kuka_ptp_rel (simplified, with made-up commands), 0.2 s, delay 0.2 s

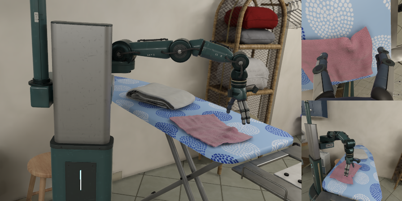R joints 75 29 75 29 3 71 59, -15 -610 987, 3 -10 -99, -97 -26 0, 106, tips 0 -63 122, 10 63 123, -10 62 123. Torso joints 788. Camera -1167 -163 1385, 95 -8 -29, -6 -100 6

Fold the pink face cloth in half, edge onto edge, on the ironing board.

PTP_REL {A1 -1.92, A2 2.43, A3 1.66, A4 -0.78, A5 0.79, A6 -1.98, A7 -2.89}
GRIP(92.4)
SET_thumb({thumb_x 0.0, thumb_y 11.9, thumb_z 0.3})
SET_index({index_x 0.0, index_y -12.7, index_z -0.1})
SET_middle({middle_x 0.0, middle_y -12.7, middle_z -0.1})
SET_torso({t1 1.0})
